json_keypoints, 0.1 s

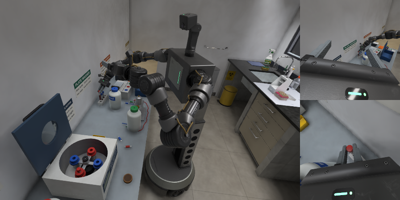R 688 -416 156, 56 44 -70, 62 -79 0, 18. L 548 158 643, 41 -91 -7, -87 -37 -32, 110. Base. Camera 575 920 940, -24 -80 -56, -97 24 7
{"right": {"points": [620.8, -469.4, 240.0, 676.3, -401.2, 156.2, 699.8, -430.9, 156.1]}, "left": {"points": [498.1, 266.7, 651.6, 491.1, 133.7, 622.3, 604.2, 181.9, 664.3]}, "base": [0.0, 0.0, 0.000]}

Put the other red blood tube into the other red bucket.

{"right": {"points": [619.7, -446.8, 280.8, 676.8, -380.3, 197.0, 698.0, -407.8, 196.9]}, "left": {"points": [497.6, 267.2, 651.7, 490.7, 134.1, 622.4, 603.8, 182.4, 664.5]}, "base": [-0.1, 0.0, 0.000]}
